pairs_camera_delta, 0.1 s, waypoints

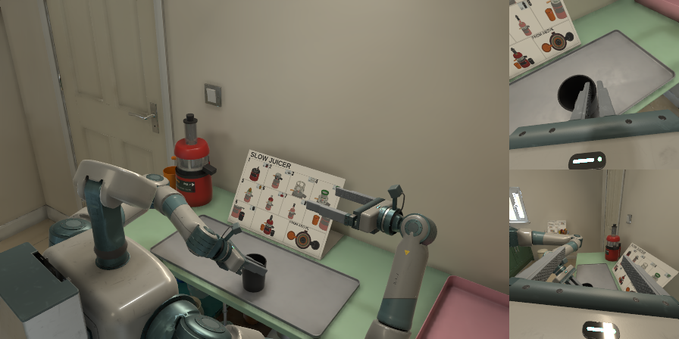R 192 78 1267, -75 -25 62, 66 -21 72, 128. L 19 314 1483, 65 43 63, 48 41 -78, 14. Camera 1057, 1 -89 -46

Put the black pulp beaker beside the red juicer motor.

R: position x=+0 y=+0 z=+0 | L: position x=+0 y=-1 z=+0 rotation rx=+0.0 ry=-0.2 rz=-0.1 grip=-14
